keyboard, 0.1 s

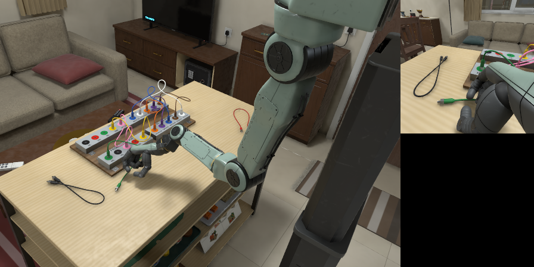R -195 893 939, -33 83 -45, -83 -3 56, 7, tips 22 37 129, 24 75 131, 8 52 89, -13 49 79. Base. Camera 931, 5 58 81, 100 -9 0

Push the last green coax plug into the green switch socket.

> a10 f6 s9 q3
